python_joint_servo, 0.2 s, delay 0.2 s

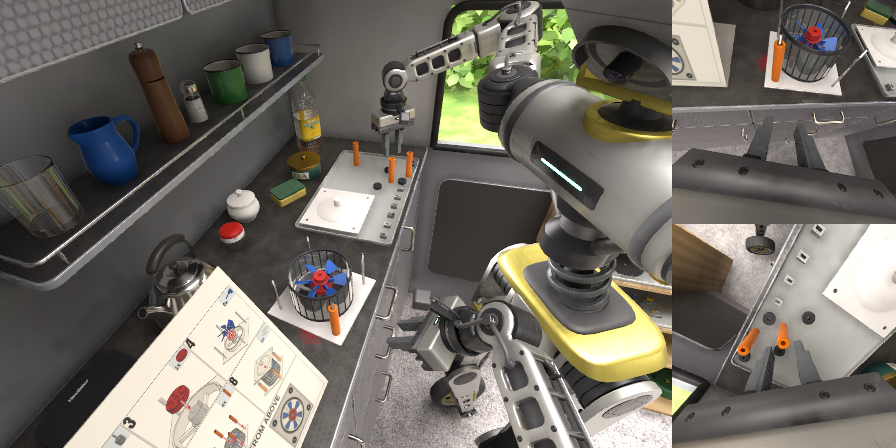R joints 74 129 -94 116 92 -70 -117, 144 -549 975, 0 0 -100, 97 24 0, 28. L joints 53 38 -97 138 10 -67 61, 306 -3 930, 48 -51 -71, -73 -68 0, 30. Torso joints 479. Base. Camera 441 306 1491, -10 -74 -66, -98 20 -8
right.servo_j([1.289, 2.253, -1.646, 2.027, 1.606, -1.226, -2.050])
right.gripper.move(0.028)
left.servo_j([0.919, 0.662, -1.695, 2.400, 0.170, -1.172, 1.068])
left.gripper.move(0.030)
torso.move(0.479)
base.move(0.000, 0.000, 0.000)

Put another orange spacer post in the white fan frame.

right.servo_j([1.286, 2.235, -1.691, 2.024, 1.583, -1.181, -2.035])
